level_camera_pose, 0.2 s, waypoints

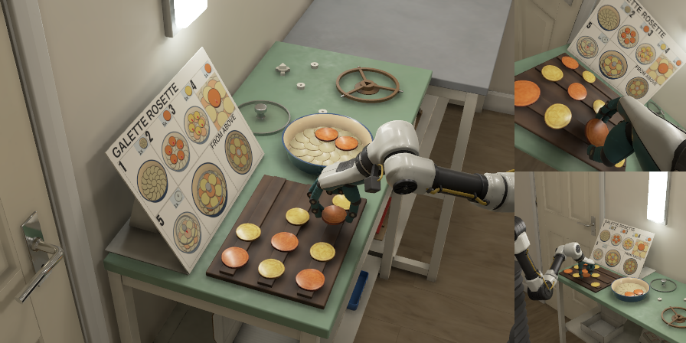R 156 974 1079, 0 100 0, -93 0 37, 47, tips 15 15 124, 24 77 125, 7 77 125, -10 41 58, -21 40 52. Base. Camera 1033, 0 63 78, 100 0 0
R539743520500600500407500537047t500500500i500500500m500500500r500500500l500500500 B500500500

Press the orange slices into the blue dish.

R539740523501600500409501541032t500512498i500495500m500495499r500501498l500501499
